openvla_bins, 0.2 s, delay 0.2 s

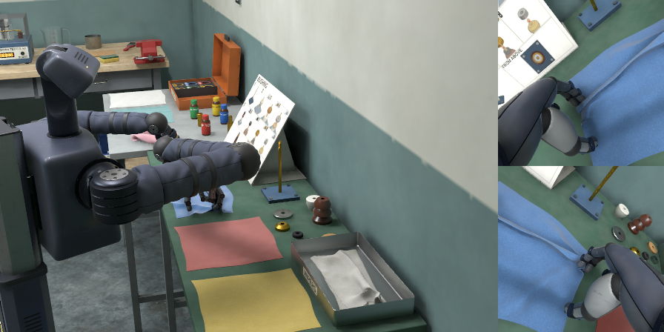R -139 119 1899, -2 92 40, 97 -8 23, 61, tips 15 9 124, 24 85 125, 6 85 125, -10 40 66, -21 39 59. L -190 48 2088, -1 94 33, -97 6 -22, 61, tips 15 -9 124, 23 -85 125, 6 -84 126, -10 -41 66, -21 -39 60. Base. Camera 843, -2 -93 -37

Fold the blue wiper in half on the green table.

129 123 126 127 128 129 161 128 128 128 128 128 128 128 128 128 128 128 128 128 128 128 129 122 126 128 128 128 161 128 128 128 128 128 128 128 128 128 128 128 128 128 128 128 128 128 128
